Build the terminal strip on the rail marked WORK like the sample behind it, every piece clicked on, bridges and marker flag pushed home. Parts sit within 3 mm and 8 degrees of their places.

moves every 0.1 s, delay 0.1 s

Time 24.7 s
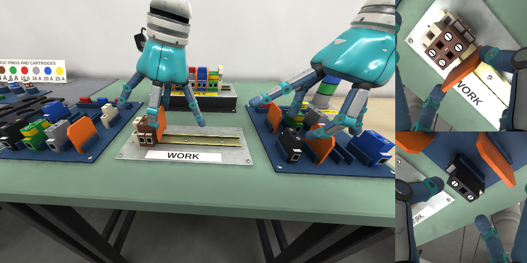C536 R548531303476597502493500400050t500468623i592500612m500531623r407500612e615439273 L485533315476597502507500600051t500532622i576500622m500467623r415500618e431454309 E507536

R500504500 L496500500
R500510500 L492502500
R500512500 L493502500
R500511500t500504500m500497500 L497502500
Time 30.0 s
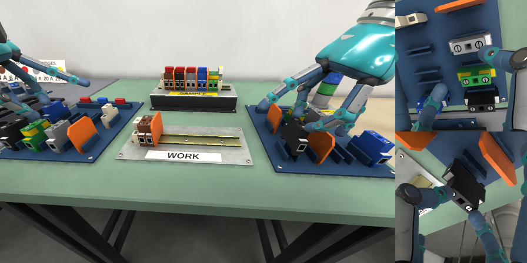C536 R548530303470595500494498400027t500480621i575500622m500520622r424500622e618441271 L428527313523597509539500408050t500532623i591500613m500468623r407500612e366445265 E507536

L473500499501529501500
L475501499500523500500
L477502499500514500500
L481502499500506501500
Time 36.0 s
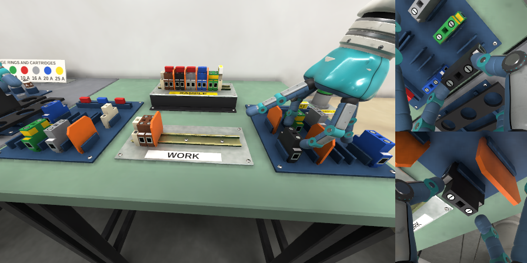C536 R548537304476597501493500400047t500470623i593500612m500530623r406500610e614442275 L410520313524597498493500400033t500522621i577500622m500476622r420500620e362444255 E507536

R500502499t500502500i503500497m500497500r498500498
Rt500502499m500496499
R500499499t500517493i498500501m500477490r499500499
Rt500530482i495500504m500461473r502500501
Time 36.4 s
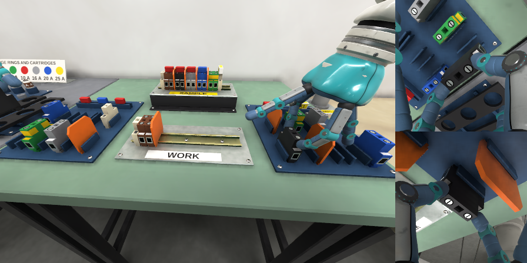C536 R548538304476597502493500400037t500475623i596500609m500525623r406500611e614443275 L410520313524597498493500400033t500522621i577500622m500476622r420500620e362444255 E507536

R500495500t500535475m500456462r504500503
R500489499t500533476i495500504m500457463r505500504
R500481499t500532478i495500504r504500503
R500475499t500532478i494500504m500456463
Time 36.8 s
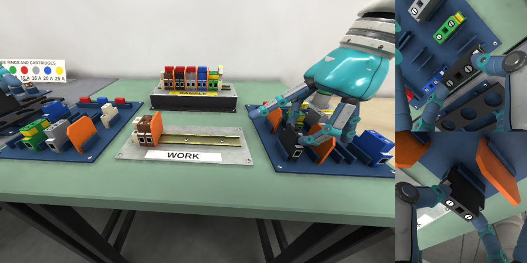C536 R548535304476597501493500400033t500478621i590500613m500524622r413500616e614442274 L410520313524597498493500400033t500522621i577500622m500476622r420500620e362444255 E507536

R499472499i494500504
R500473499i494500504m500456462r501500501
R500477499i494500503e501487493
R500484499i494500503
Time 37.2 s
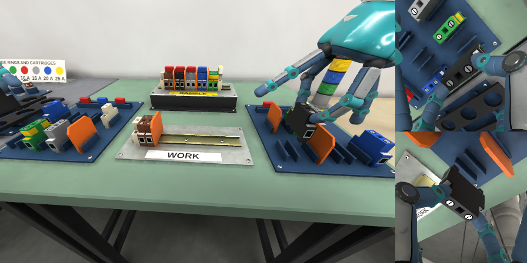C536 R548524304476597502492500400033t500478621i584500618m500524622r414500617e616437271 L410520313524597498493500400033t500522621i577500622m500476622r420500620e362444255 E507536

R500491499i494500503
hold
Ri496500502
hold
R498499500
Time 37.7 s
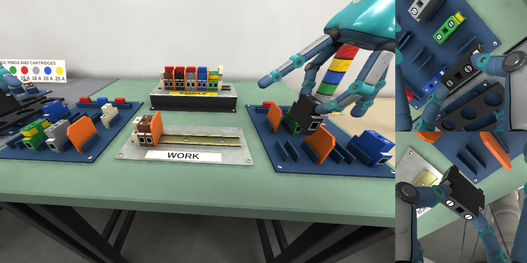C536 R548521304476597502493500400033t500478621i577500621m500524622r416500618e616434269 L410520313524597498493500400033t500522621i577500622m500476622r420500620e362444255 E507536

R493500501
R487501502
R476502504
R465504505
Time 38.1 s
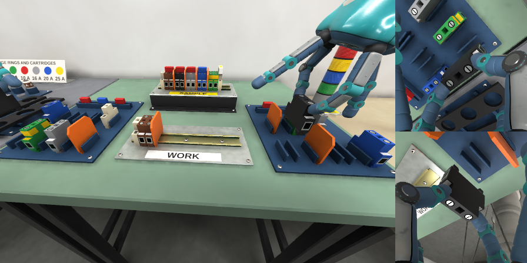C536 R545522304476597502492500400033t500478621i576500622m500524622r416500618e614435271 L410520313524597498493500400033t500522621i577500622m500476622r420500620e362444255 E507536

R458505507
R455506508
R454506507
R455506507
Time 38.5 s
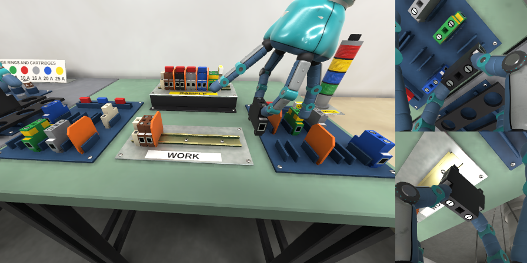C536 R528525308476597501493500400033t500478621i576500622m500524622r416500618e599437281 L410520313524597498493500400033t500522621i577500622m500476622r420500620e362444255 E507536

R455507507
R454507508500501500500
R455508508
R456508507500500501500
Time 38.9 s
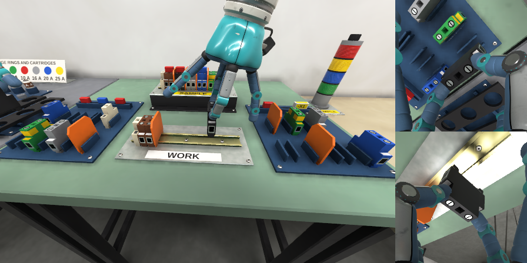C536 R508529311476597501492499400033t500478621i576500622m500524622r416500618e581442288 L410520313524597498493500400033t500522621i577500622m500476622r420500620e362444255 E507536

R460508506
R465508506500500500500 Lt500469479m500545461
R476507504
R486505502
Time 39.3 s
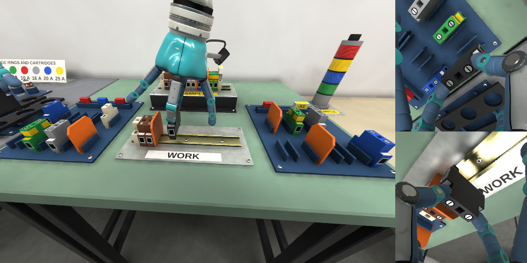C536 R490533314476597501492499400033t500478621i576500622m500524622r416500618e565449290 L410520313524597498493500400033t500522621i577500622m500476622r420500620e362444255 E507536

R495502500
R499500499
hold
hold
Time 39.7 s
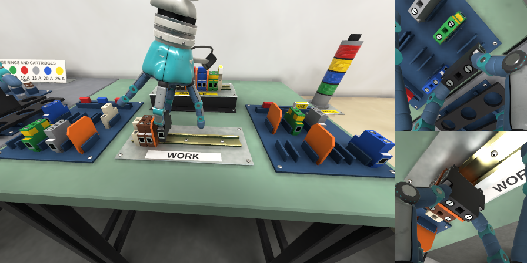C536 R487535315476597501492499400033t500478621i576500622m500524622r416500618e561451290 L410520313524597498493500400033t500522621i577500622m500476622r419500620e362444255 E507536

R497500500
R495502501499500500500
R496505500
R498507500
R500509499
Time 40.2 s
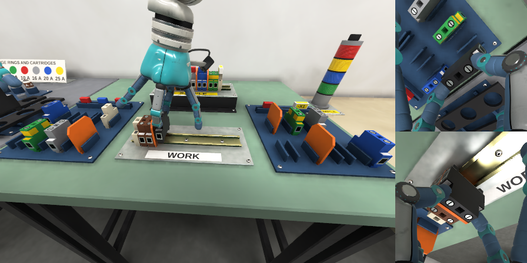C536 R485536315476597500492498400033t500478621i576500622m500524622r416500618e560453290 L410520313524597498493500400033t500522621i577500622m500476622r419500620e362444255 E507536

R500509499
R501510499
R501513499
R501513499m500456464
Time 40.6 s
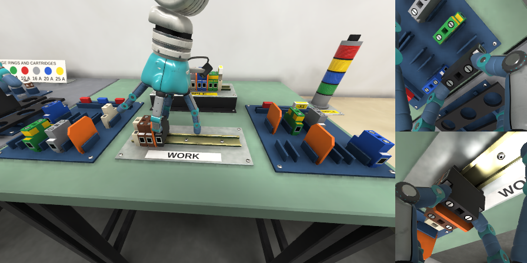C536 R485539315475597501492498400033t500478621i576500622m500524621r416500618e559455291 L410520313524597498493500400033t500522621i577500622m500476622r419500620e362444256 E507536

R501512499
R501505499
R501500499
R501497499
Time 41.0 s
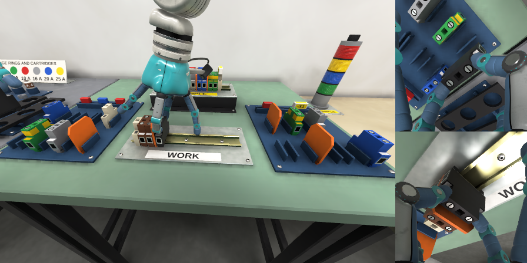C536 R485539315475597501492499400033t500479621i576500622m500524621r416500618e559455291 L410520313524597498493500400033t500522621i577500622m500476622r419500620e362444256 E507536

R501495499
hold
hold
R501497499t500526485m500463475
R501498499t500509496m500485494
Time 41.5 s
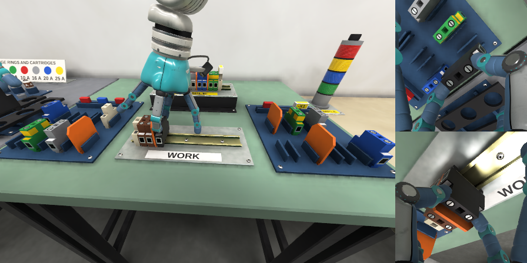C536 R485538315476597500492498400034t500478621i576500622m500525622r416500618e559455290 L410520313524597498493500400033t500522621i577500622m500476622r419500620e362444255 E507536

Rt500499500m500501500r499500500
Rt500498500m500502500
R501496500t500497500m500503500
R501493500m500502500
R504489500500499500500t500498500m500502500r501500501
R509487501500497500500
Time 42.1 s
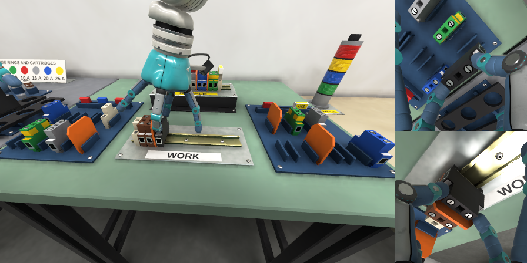C536 R485537315476597500492498400041t500474621i576500622m500528622r415500618e560454290 L410520313524597498493500400033t500522621i577500622m500476622r419500620e362444255 E507536

R515490502500490500500t500498500i509500496r496500497
R519493504500481500500t500494501i512500494m500505500r494500495
R521495504500475500500t500487501i512500493m500511500r492500494
R521495505500472500500t500488501i510500493 L501499500
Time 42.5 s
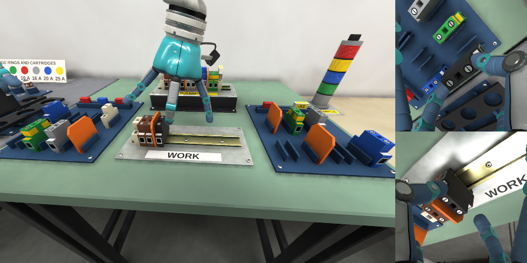C536 R491533316476597496508498400045t500472622i582500619m500530622r414500617e566453291 L410520313524597498493500400033t500522621i577500622m500476622r419500620e362444255 E507536

R521496505501469500500i508500494m500508501 L505498499500498499500
R521496504501466500500i508500494 L510497499500494499500t500469480m500545460
R521496505500464500500r497500497 L519497499500488500500
R520496504500462500500i503500497r497500497 L527496499500482500500
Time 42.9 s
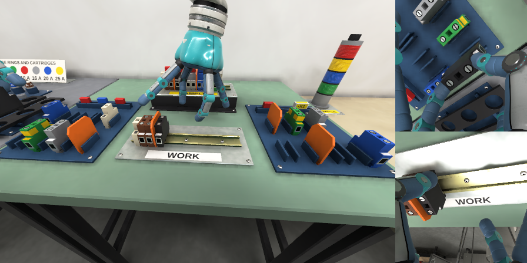C536 R500532319480597487551499414067t500460623i593500611m500540623r408500612e572457291 L412520313525597499497500400033t500522621i577500622m500476622r419500620e363444256 E507536

R520497504501460500500r497500497 L532495500500475500500
R520497504501458500500i501500499r496500496 L534495499500470500500
R519496503500458500500i503500497 L535496499500466500500e510494519
R519497502500458500500i503500497 L536497499500464500500e513493524
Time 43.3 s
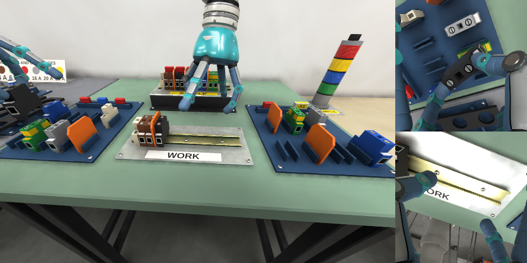C536 R510531321490597478591499458068t500460623i593500611m500541624r408500612e573461292 L425519313523597508532500405033t500522622i577500622m500476622r419500620e365443261 E507536

R519498502501459500500i503500497 L535496499500463500500t500469480m500544461e517493528
R518498502501460500500i502500498 L534496499500462499500e520494530
R518497502500461500500i502500498 L533497499500461500500e526495535
R518497501500462500500 L532498500500460500500e531494537
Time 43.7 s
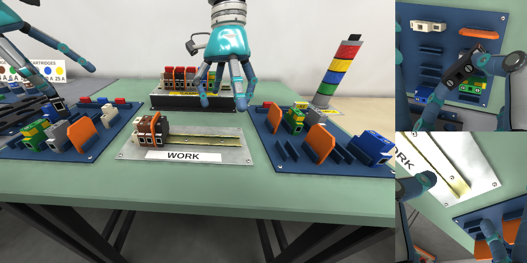C536 R518530322505597477598499518068t500460623i594500611m500541624r408500612e573461292 L440518313515597519576501435033t500522622i577500622m500476622r419500620e372440273 E507536

R520497501500463500500i502500498 L534498500500458500500e539494539
R521497501500463500500i502500498e510492499 L535497500500456500500e546494539
R521498501500463500500 L536498500500455500500
R521497501500464500500i502500498 L536498501500454500500
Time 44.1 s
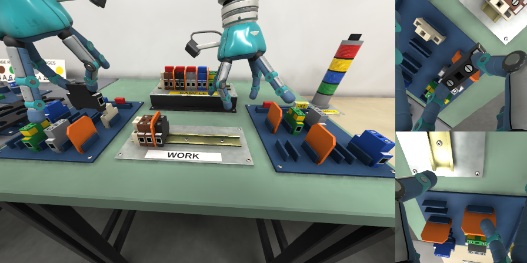C536 R527530323516597482573500568068t500460623i592500612m500541624r408500612e576459291 L455517314501597524600501491033t500522622i577500622m500476622r419500620e389437289 E507536

R522498501500467499500i504500496 L536499501500455500500
R523498501500470499500 L535500501500456500500e553499521
R522499501500473500500 L535501501500458500500
R522499501500477500500 L535501501500460500500
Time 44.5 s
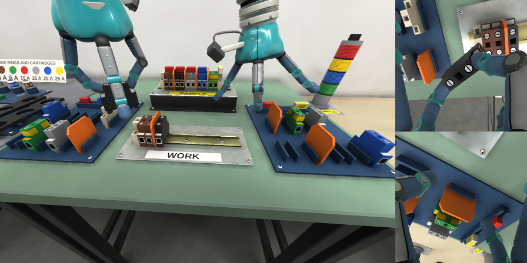C536 R537529324523597493531500595068t500460623i592500612m500541624r408500612e584456290 L470518314485597519583502555033t500522622i577500622m500476622r418500620e412437302 E507536

R521500502500484500500 L534503501500463500500
R519500503500493500500 L533505501500466500500
R514501502 L530510501500469500500
R508501500 L525517501500472500500
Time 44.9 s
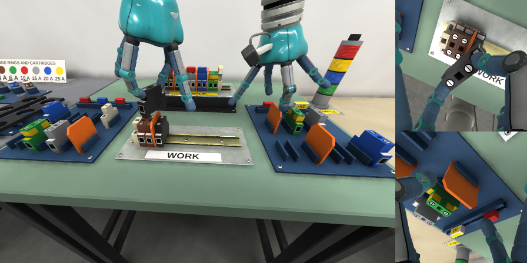C536 R547530326524597498507500600068t500460623i592500612m500541624r408500612e593455288 L487520315476597507535502594033t500522622i577500622m500476622r418500620e434442307 E507536

R504501499 L515521501501479500500
L503523500501487500500
R500499499 L496520500500493500500
L495513500
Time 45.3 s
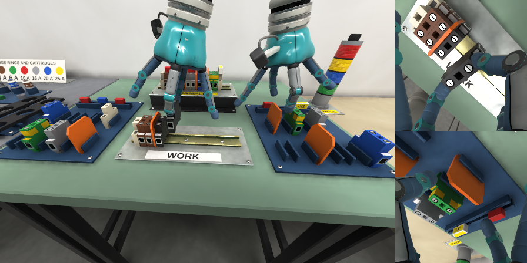C536 R548531326524597498507500600068t500460623i592500612m500541624r408500612e594456288 L492529315475597501509502600033t500522622i577500622m500476622r418500620e440448308 E507536

L498506499
hold
hold
R499499499 L499499499
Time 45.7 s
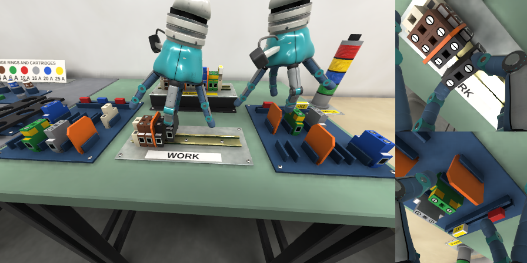C536 R548531326524597498507500600068t500460623i592500612m500541624r408500612e594456288 L491533315475597500507502600033t500522622i577500622m500476622r418500619e439450308 E507536

R499504499 L496501499501500500500
R499509498 L493503499502500500500
R499511498 L494505499
R498511499 L498507499
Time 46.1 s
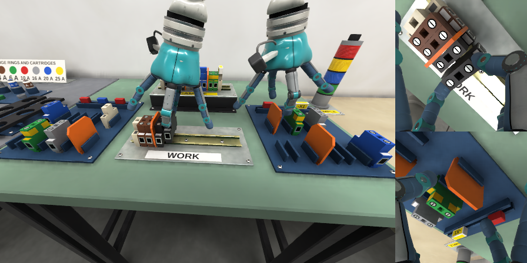C536 R548533326524597498507500600068t500460623i592500612m500541624r408500612e593457288 L489534315475597501507501600033t500522622i577500622m500476622r418500619e438450309 E507536

R499509499 L500508499
R500506499t500504501m500495500 L500509499
Rt500510501 L499510499
Rt500505500m500495499 L499513499
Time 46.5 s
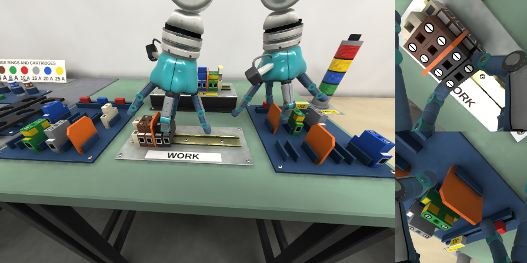C536 R548538325524597498507500600064t500462623i592500612m500539624r408500612e592460289 L489537316475597502507500600033t500523622i577500622m500477621r418500619e438452309 E507536

Rt500506500m500494500 L498513499t500467477m500543466
Rm500494500 L498511499
Rt500502500m500499500 L499505499
Rt500514495i503500498m500480493r497500498 L499499499
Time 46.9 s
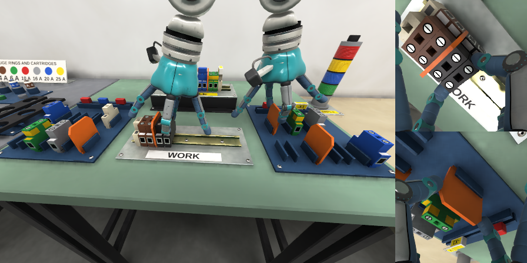C536 R548538325524597499507500600055t500467624i592500612m500536624r408500612e593460289 L489538316475597502507499600033t500522621i577500622m500476620r418500619e439453310 E507536

R500497501t500526488i500500499m500465483r500500499 L499497499
R500496500t500529486i497500502m500461479r503500502 L500496499m500544464
R500494499i495500504m500462481r505500504 L500495499
R500494498t500526488i495500504r505500504
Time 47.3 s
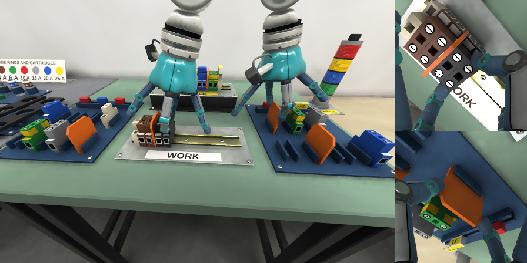C536 R548537326524597498507500600052t500469623i592500612m500534623r408500612e592460288 L489537315475597501507500600033t500522621i577500622m500476621r417500619e438452309 E507536

Ri494500504r506500504 L500496499
R500498499i494500504r506500504
Ri494500504m500463482r506500504
Ri494500503r506500503
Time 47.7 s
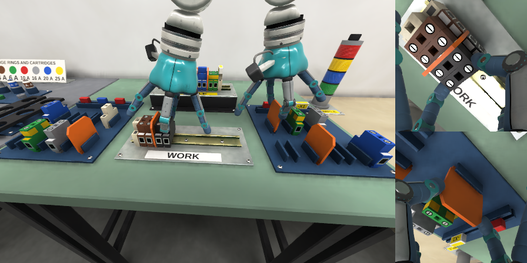C536 R548536325524597498507500600051t500469623i585500617m500534623r415500617e593459288 L489537315475597501507501600033t500522621i577500622m500476621r417500619e438452309 E507536

R500498499 Lt500474485m500537475
R499496498 L500497499t500491496m500515494r499500500
R499492498i496500502r504500502 L500498499t500501500m500499500
R500487499 L500499499t500502500m500498500
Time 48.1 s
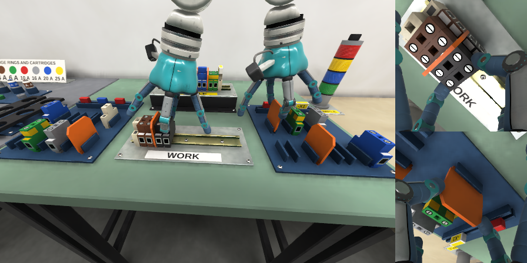C536 R548535325524597498507500600051t500469623i579500620m500534623r421500620e593459288 L489537315475597501507501600034t500523622i577500622m500476622r417500619e438452309 E507536

R500483499 L500498499t500503500m500497500
R500481498 L500493499m500498500r501500501
R499479498 L498486499t500502500i501500499m500498500r500500501
R497480498 L488480498
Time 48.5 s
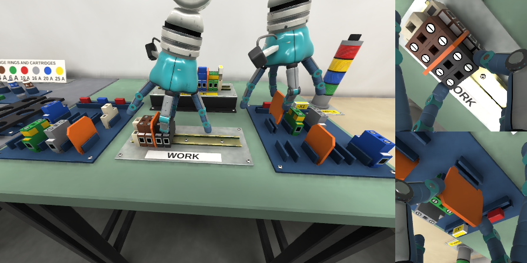C536 R548529325524597498507500600051t500469623i576500622m500534623r424500622e593455288 L489536315475597501507500600041t500526622i577500622m500472622r417500619e438451309 E507536

R493482498500501500500 L477477497t500503500i510500495m500498500r494500496e476481496
R487489497500508500500 L466481496t500503501i512500493m500498501r495500496e467481494
R482495497500516500500 L459485496t500503501i514500491m500498501r490500493e461484492
R480499496500522500500 L456490496t500503501i509500493r494500495
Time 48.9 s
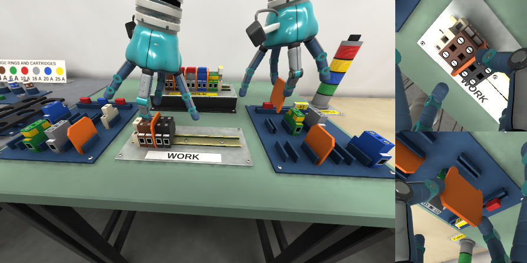C536 R545523325524597497512500599051t500469623i576500622m500534623r424500622e592452288 L480528315475597502507500600045t500529622i585500618m500470622r414500617e428444307 E507536

R479500497500527500500 L455493496i508500493m500499500r492500494
R480501497500531500500 L455496495500500500500i506500495r494500495
R480501497500533501500 L455498495i505500495
R481501497500536501500 L454500496500500500500i503500497
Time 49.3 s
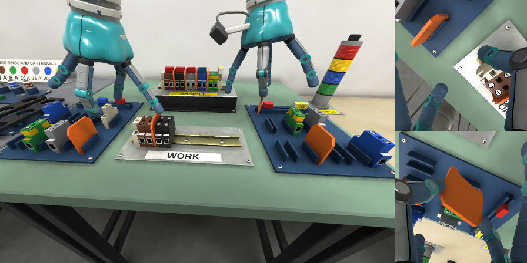C536 R536523323521597488549500587051t500469623i576500622m500534623r424500622e584454290 L460525313476597502507500600049t500531623i592500612m500469623r406500611e410440302 E507536

R481502497500538500500e488501501 L455502496i503500497
R481502497500540500500e490501501 L460505495
R482502497501542500500 L466507496i503500497
R483502496501543500500 L478508497i503500497
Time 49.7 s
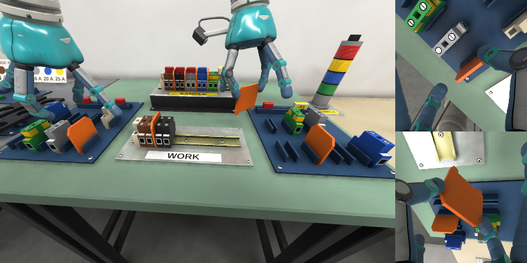C536 R527525322511597479589500546051t500469623i576500622m500534623r424500622e578456291 L441527312476597502507500600050t500532623i593500612m500469623r404500609e393441294 E507536

R483502496500543500500 L489507498
R483502496500544501500 L495504499
R483502496500544501500 Li506500495
R483502495500544500500
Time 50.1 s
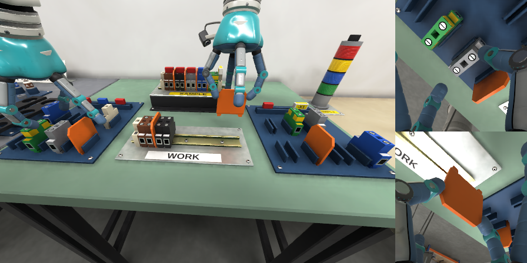C536 R519526321496597477599500483051t500469623i576500622m500534623r424500622e579457291 L435530311476597501507500600050t500532623i592500612m500469623r404500609e388442291 E507536

R483503494500543500500 Li503500497
R482503494500541500500 Li502500498
R482503494500539500500e498488498
R482502493500537500500 Li503500497
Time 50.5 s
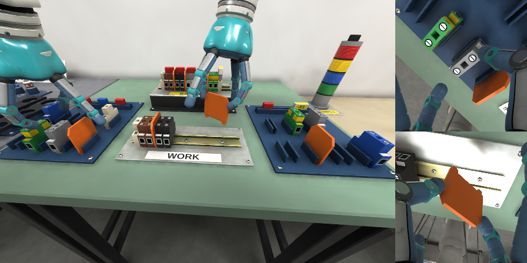C536 R511528319483597484569500427051t500469623i576500622m500534623r424500622e580455290 L435530311476597501507500600050t500532623i594500610m500469623r404500609e388443291 E507536

R482503493500536500500
R481503494500533500500
R481504494500530500500
R481504493500525500500
